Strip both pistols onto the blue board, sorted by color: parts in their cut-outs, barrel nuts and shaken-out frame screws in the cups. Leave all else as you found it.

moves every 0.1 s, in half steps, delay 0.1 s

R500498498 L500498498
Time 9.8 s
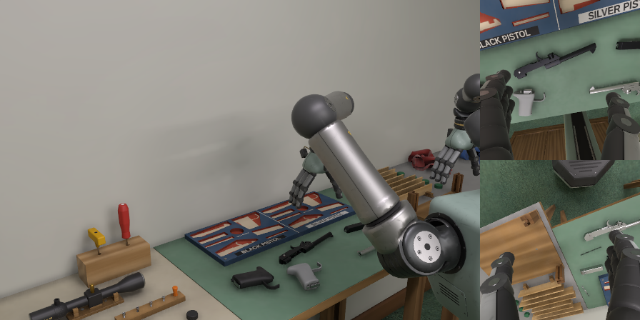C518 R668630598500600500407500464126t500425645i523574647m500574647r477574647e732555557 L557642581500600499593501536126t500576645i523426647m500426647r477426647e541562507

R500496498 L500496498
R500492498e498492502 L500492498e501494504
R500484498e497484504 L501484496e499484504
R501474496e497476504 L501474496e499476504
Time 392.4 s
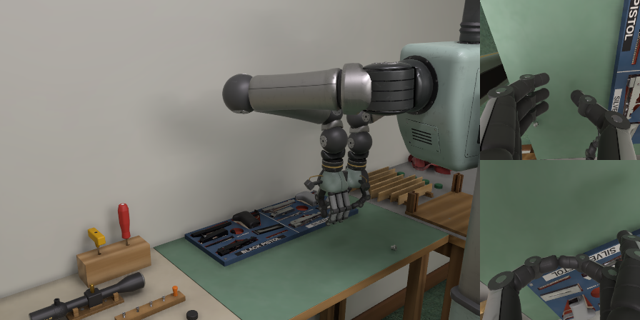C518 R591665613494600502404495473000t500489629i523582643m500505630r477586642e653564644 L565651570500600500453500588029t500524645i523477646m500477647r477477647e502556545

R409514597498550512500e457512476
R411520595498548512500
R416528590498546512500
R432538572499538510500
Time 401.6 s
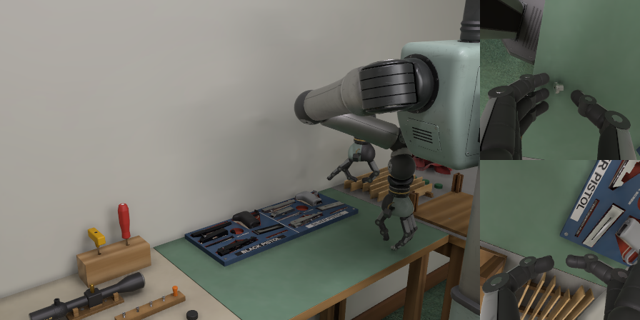C518 R604654645500600500407500537014t500483629i523602629m500515630r477600632e671554650 L617674579500600500424500566029t500524645i523477646m500477647r477477647e551573587

L500510498
L500510498
L501510496
L499510496
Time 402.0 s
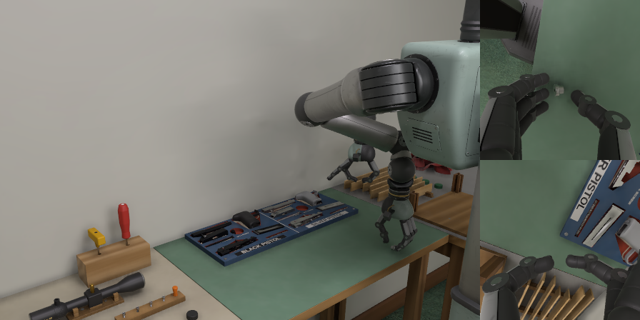C518 R604654645500600500407500537014t500483629i523602629m500515630r477600632e671554650 L618677579500600500424500566029t500524645i523477646m500477647r477477647e551575586

L498510498
L500510498
L500510498
L500510498
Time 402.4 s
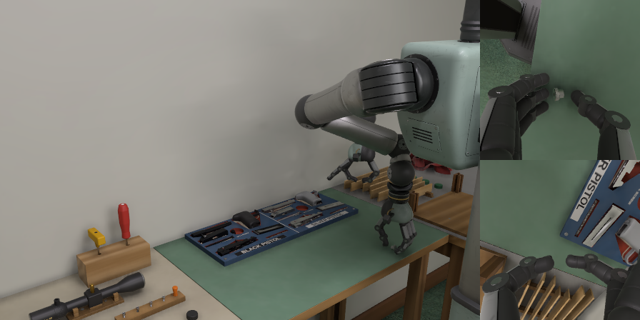C518 R604654645500600500407500537014t500483629i523602629m500515630r477600632e671554650 L618679579500600500424500566029t500524645i523477646m500477647r477477647e552576586

L500510498
L500510498
L500498498
hold
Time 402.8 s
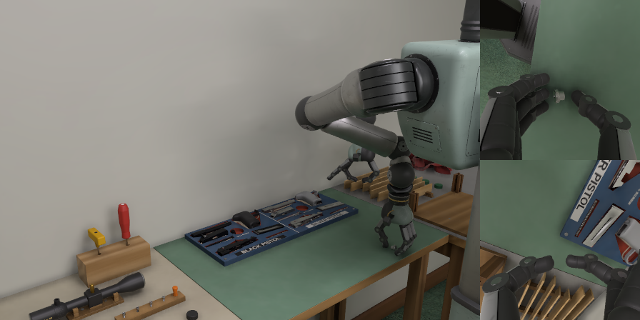C518 R604654645500600500407500537014t500483629i523602629m500515630r477600632e671554650 L618680579500600500424500565029t500525645i523477646m500478646r477477646e552577585

hold
hold
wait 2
L498500498t500498500i500502500m500503500r500503500
Lt500495500i500504500m500505500r500505500
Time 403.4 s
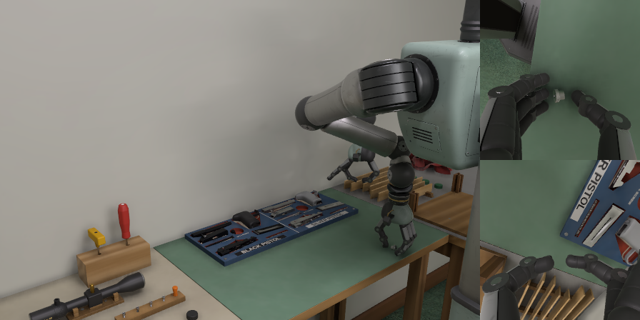C518 R604654645500600500407500537014t500483629i523602629m500515630r477600632e671554650 L618680579500600500424500566030t500525645i523477646m500477647r477477646e552577585

hold
Lt500495500i500504500m500505500r500505500
Lt500495500i500504500m500505500r500505500
Lt500495500i500504500m500505500r500505500
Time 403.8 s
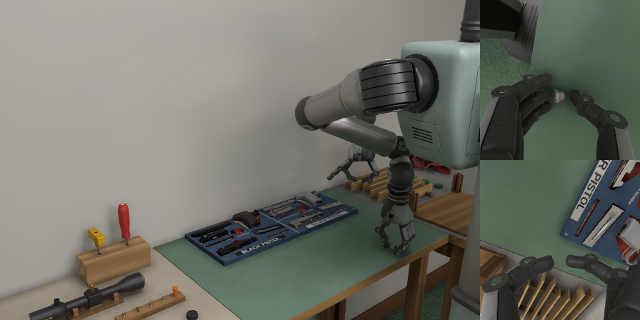C518 R604654645500600500407500537014t500483629i523602629m500515630r477600632e671554650 L618680579500600500424500566022t500521645i523481646m500481647r477482647e551577585

Lt500495500i500504500m500505500r500505500
Lt500495500i500504500m500505500r500505500
Lt500495500i500504500m500505500r500505500
Lt500501500i500504500m500501500r500505500
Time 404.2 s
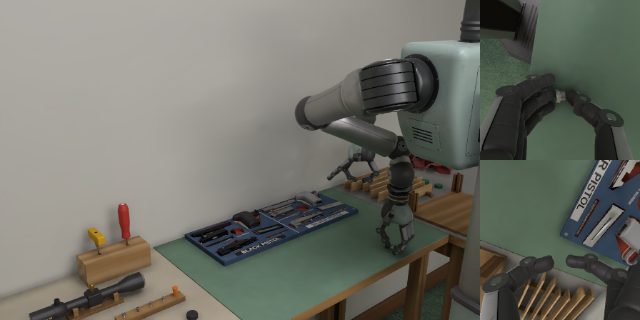C518 R604654645500600500407500537014t500483629i523602629m500515630r477600632e671554650 L618680579500600500424500566013t500517645i523485646m500486647r477487647e552577585

Li500504500r500505500
Li500504500m500500499r500505500
Li500504500r500505500
Li500504500
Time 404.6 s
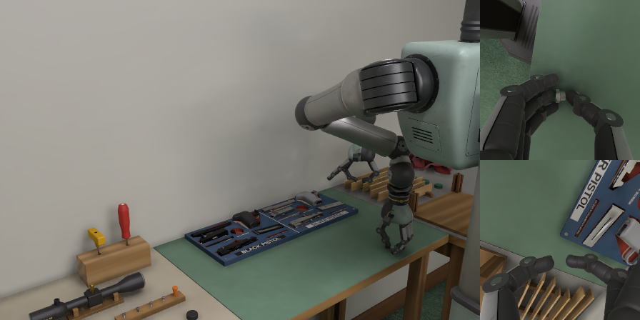C518 R604654645500600500407500537014t500483629i523602629m500515630r477600632e671554650 L618680579500600500424500566013t500517645i523489646m500486647r477493647e552577585

Li500505500
Li500505500
Lt500496499i500501499m500502499r500502499
Lt500492497i500501498m500504498r500504498
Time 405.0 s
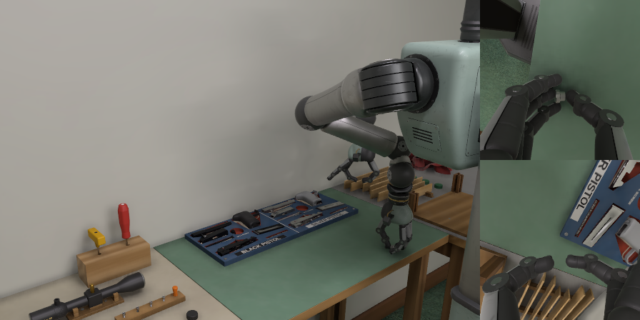C518 R604654645500600500407500537014t500483629i523602629m500515630r477600632e671554650 L618680579500600500424500566013t500517645i523494647m500486646r477496647e552577585

Lt500489496i500502498m500506498r500506497
hold
R504498501 L500494498t500493498m500507498r500503499
R515498506 L500488498m500508498
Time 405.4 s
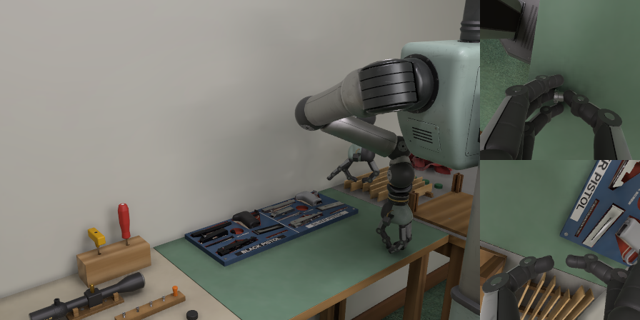C518 R604654645500600500407500537014t500483629i523602629m500515630r477600632e671554650 L617680579500600500424500566009t500512643i523496645m500486646r477501644e552577585

R534498517 L500474498i500501500m500510497
R562498532 L500454500
R572498538 L491442511500496500500i500501500m500511496r500501500
R557500528 L467444536500486500500e469430508
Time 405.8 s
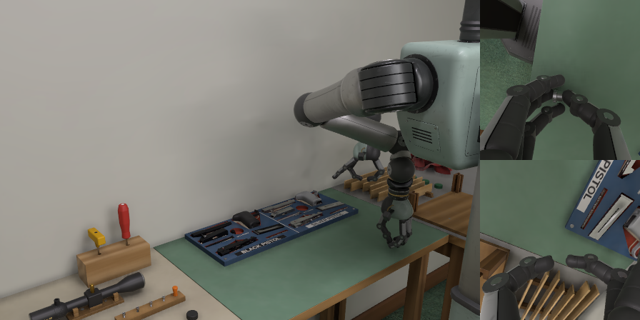C518 R612654649500600500407500537014t500483629i523602629m500515630r477600632e679553651 L617675580500600501424500566009t500512643i523497644m500485647r477502644e551574586

R530500514 L441454563498476500500e454422500
L418466586498470500500e438440484
R498498498 L407476597500466500500
L404482602502464500500
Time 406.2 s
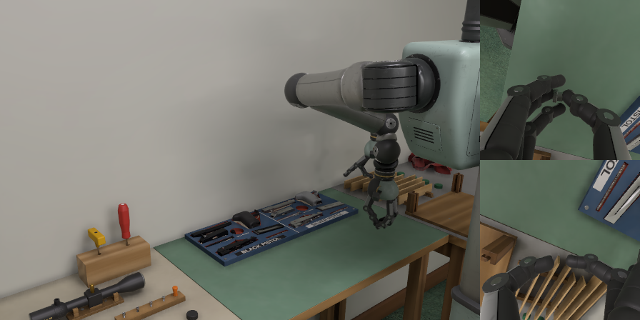C518 R620654654500600500407500537014t500483629i523602629m500515630r477600632e687553651 L606665593500600500415500553009t500512644i523498644m500485647r477503644e541560586

L406488603500462500500
L408494605500462500500
R502498498 L408500603502464500500
L408504603502464500500
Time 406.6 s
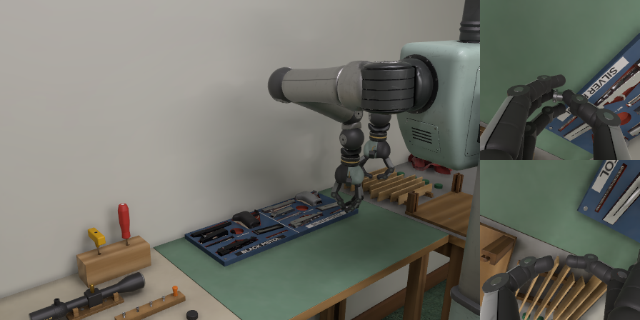C518 R620654654500600500407500537014t500483629i523602629m500515630r477600632e687553651 L588663613500600499405500530009t500512644i523498644m500485647r477503644e531556581

L406510601502464500500
L408518599502464500500
L418524590502468502500
L434536572502474502500
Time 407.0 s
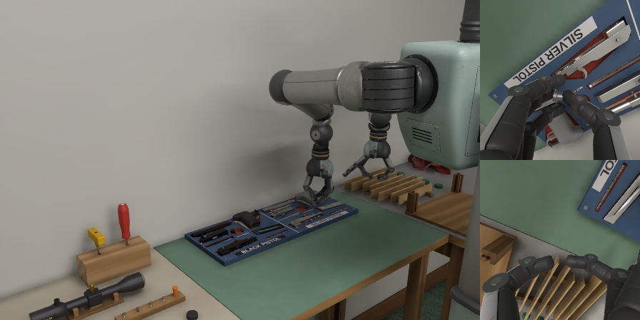C518 R620654654500600500407500537014t500483629i523602629m500515630r477600632e687553651 L568665636500600499400500503009t500512644i523498644m500485647r477503644e534559582

L458538545502484502500i500501500m500512496
L479530519
L494518503
L501508494502500500500
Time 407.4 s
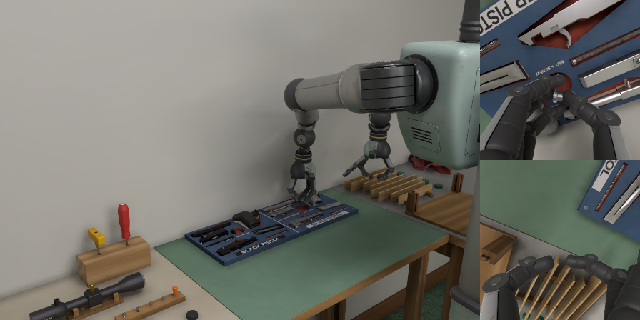C518 R620654654500600500407500537014t500483629i523602629m500515630r477600632e687553651 L555673650500600499401500486009t500512644i523498644m500485647r477503644e544565586

hold
hold
L498498498
hold
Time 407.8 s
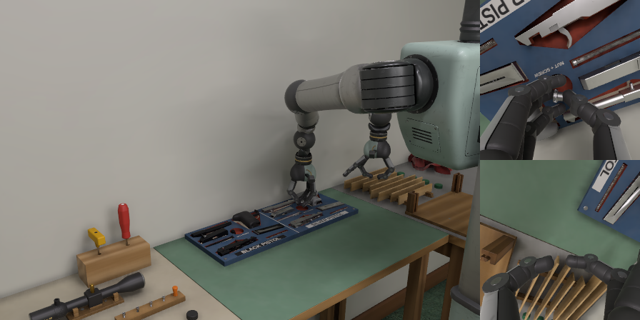C518 R620654654500600500407500537014t500483629i523602629m500515630r477600632e687553651 L555675650500600500401500486009t500512644i523499644m500486647r477503644e544566586

L501498496
hold
hold
L501498494
Lt500495499m500512495r500501500
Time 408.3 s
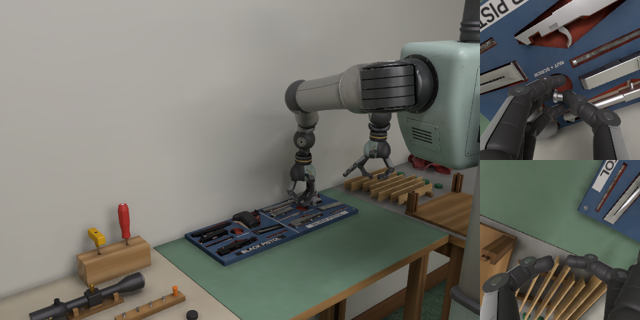C518 R620654654500600500407500537014t500483629i523602629m500515630r477600632e687553651 L555675650500600500401500486009t500512644i523499644m500486647r477503644e544566586

hold
hold
L501498494
L503500492
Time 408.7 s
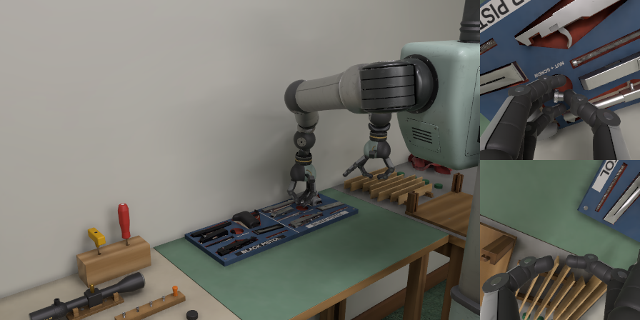C518 R620654654500600500407500537014t500483629i523602629m500515630r477600632e687553651 L555675650500600500401500486009t500513645i523499644m500486647r477503644e544566586

L505502491t500493497i500501500m500512495
L503504492
L501506496
L501508496
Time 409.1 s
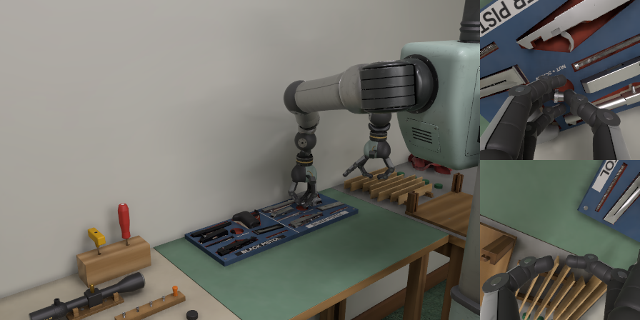C518 R620654654500600500407500537014t500483629i523602629m500515630r477600632e687553651 L556675649500600500401500486009t500513645i523499644m500486647r477504644e543566585

L501506496
L501506496
L501506496
hold
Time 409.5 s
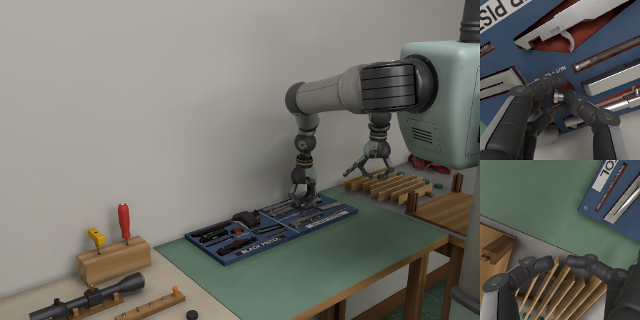C518 R620654654500600500407500537014t500483629i523602629m500515630r477600632e687553651 L556677649500600500401500486009t500513644i523500644m500486647r477504644e544568586

hold
L500496498t500494498m500511496
Lt500498499m500505498
L500494498t500501500m500499500
Li500499500r500499500
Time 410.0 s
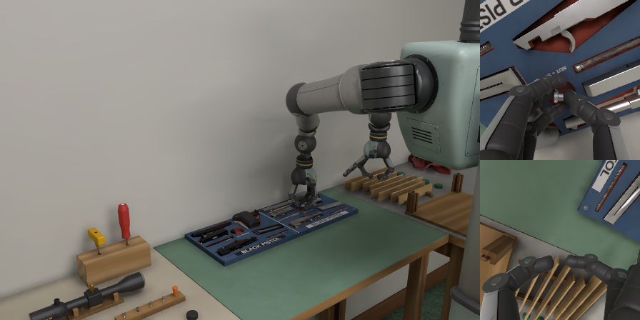C518 R620654654500600500407500537014t500483629i523602629m500515630r477600632e687553651 L556678649500600500401500486010t500513645i523500644m500486647r477504644e545568586

L499494496t500501500m500499500r500498500
L499492496t500501500i500498500
L501484496t500503500i500497500m500498500r500497500
L501474496t500505500i500493501m500496500r500493501
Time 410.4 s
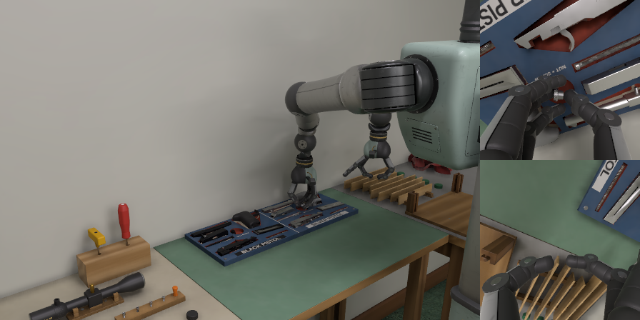C518 R620654654500600500407500537014t500483629i523602629m500515630r477600632e687553651 L556676649500600500401500486013t500515645i523499644m500484647r477502644e544567586

L501462496t500504500i500489502m500497500r500488502
L499456496t500502500i500489502m500499500r500485502
L501466496m500501499
L501478494t500499500i500495501m500502500
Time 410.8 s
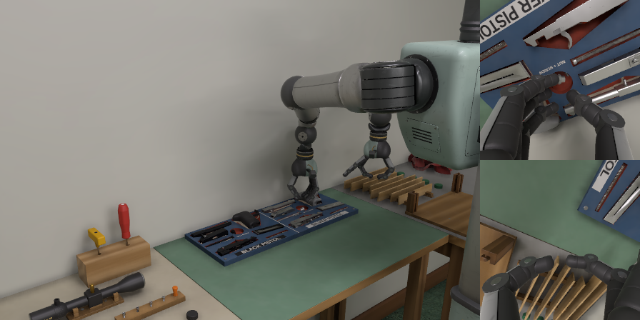C518 R620654654500600500407500537014t500483629i523602629m500515630r477600632e687553651 L556669649500600500401500486019t500518645i523488646m500481647r477490646e541563585

L501488496m500503499
Lm500503500r500498501
Lm500502500
hold
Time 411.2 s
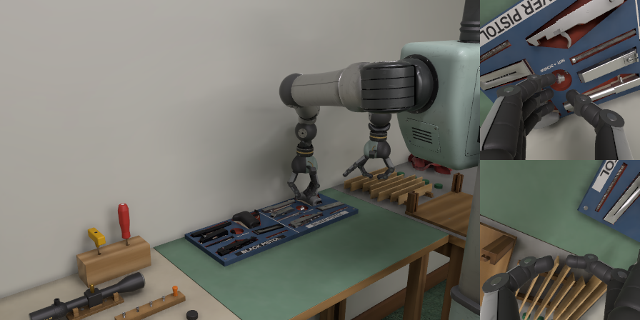C518 R620654654500600500407500537014t500483629i523602629m500515630r477600632e687553651 L556667649500600500401500486015t500517645i523485647m500484647r477485647e540561585

R501498494t500498500m500502500 L501498494t500502500i500498500m500498500r500498500
R508496485t500494500m500506500 L502492488t500505500i500494500m500495500r500494500
R520494470t500491501m500509501 L501484476t500509500i500491500m500491500r500491500e481486491
R542492445t500489501m500511500e534494498 L503476450t500511500i500489500m500489500r500489500e455478476
R561490421t500488500m500512500e549494496 L504468424t500512500i500488500m500488500r500488500
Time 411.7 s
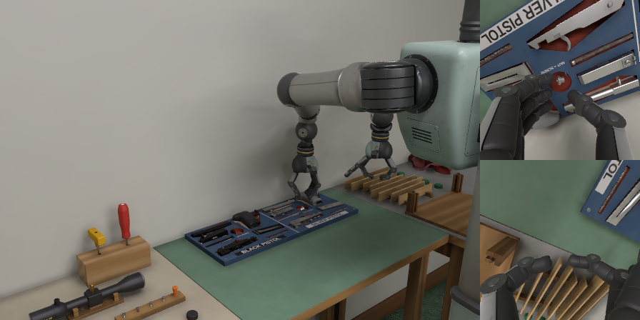C518 R622654651500600500407500537022t500479629i523602629m500519630r477600632e689553651 L556665647500600500401500486023t500521645i523481647m500481647r477480647e537560584

R566488410t500489501m500510501e547482496 L506466408t500511500i500490500m500490500r500490500
R567488406e539480495 L507466402i500493500m500493500
R567488408m500504501e535490493 L507468398498500498500
R564492414500500498500 L507466400t500502500
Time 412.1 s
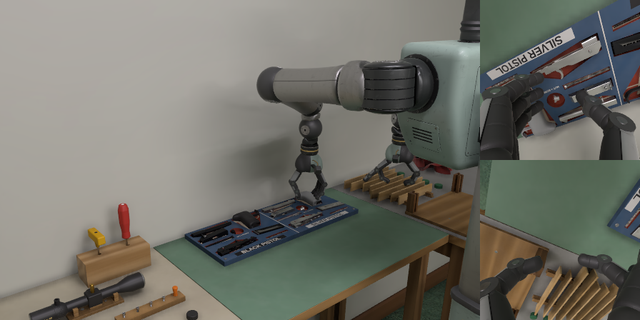C518 R636651633499600500407500537046t500468629i523602629m500531631r477600632e700549650 L557658629499600501401499486046t500533645i523469647m500469647r477469647e522555573

R547494438 L506470406
R529496461 L505472414
R515498482 L504478436498500500500e479482475
L503486460e491476491
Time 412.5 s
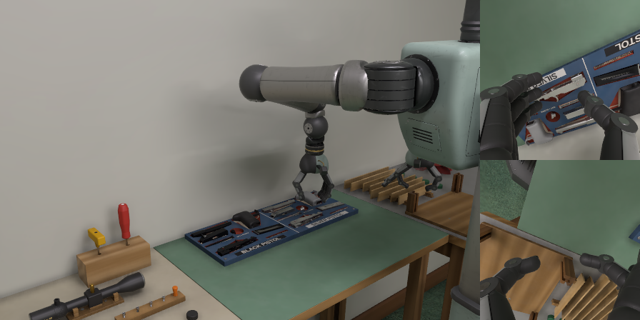C518 R646650618500600500407500537050t500465630i523602629m500533632r477600632e705550649 L558652609500600501401500486049t500534645i523467647m500467647r477468647e511552561

L502494482e498488498
hold
hold
hold
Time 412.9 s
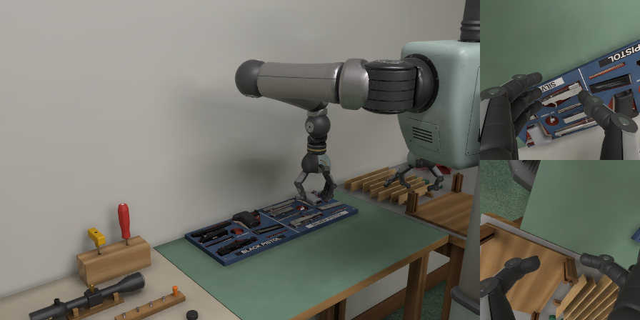C518 R647650618500600500407500537050t500465630i523602629m500533632r477600632e706550649 L559650604500600500401500486050t500534645i523467647m500467647r477467647e509549559

hold
hold
L500498500
hold
L500498500
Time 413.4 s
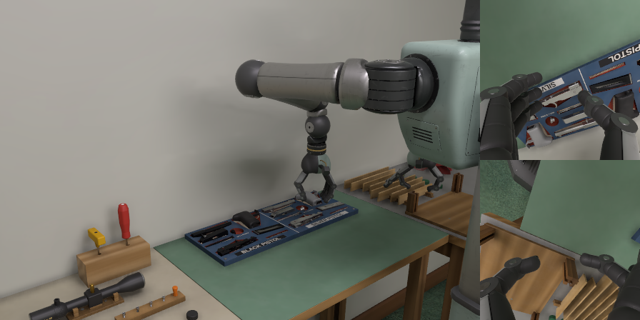C518 R647650618500600499407500537050t500465630i523602629m500533632r477600632e706550649 L559650604500600500401500486050t500534645i523467647m500467647r477467647e509549559

hold
hold
hold
hold
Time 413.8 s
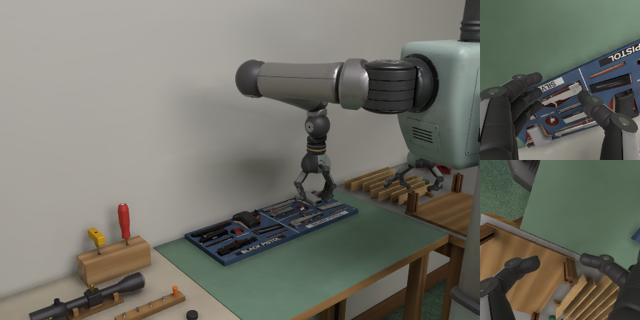C518 R647650618500600499407500537050t500465630i523602629m500533632r477600632e706550649 L559650604500600500401500486050t500534645i523467647m500467647r477467647e509549559

hold
hold
hold
hold
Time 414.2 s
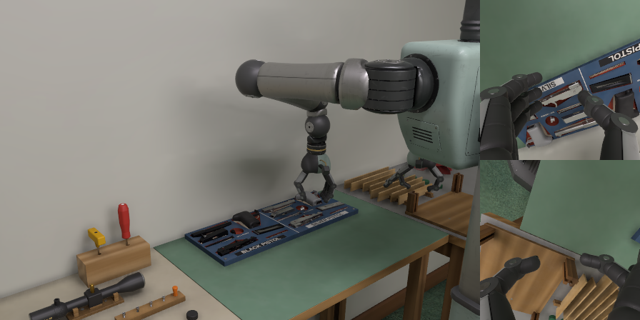C518 R647650618500600499407500537050t500465630i523602629m500533632r477600632e706550649 L559650604500600500401500486050t500534645i523467647m500467647r477467647e509549559

done
